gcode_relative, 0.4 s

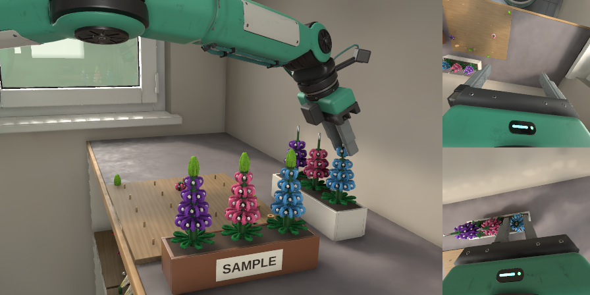R 832 -390 174, 50 -2 -87, -3 -100 0, 29. L 626 61 431, 0 0 -100, 0 100 0, 110. Base. Camera 315 -996 358, 38 89 -25, 92 -39 2

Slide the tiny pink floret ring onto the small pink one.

T1 G91 G1 X-0.3 Y-0.7 Z-2.3 A0.0 B0.0 C0.0 S44.4
